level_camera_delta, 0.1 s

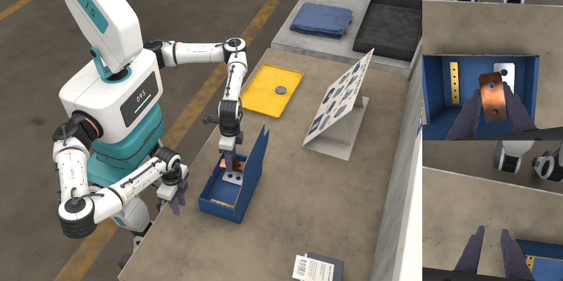R -188 1085 705, 0 100 0, 40 0 92, 30. L -2 1057 867, -1 100 -3, 25 3 97, 39. Base. Camera 1187, -5 73 68, 100 7 0

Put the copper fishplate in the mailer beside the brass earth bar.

R500500500 L490504454502513499490 B500500500
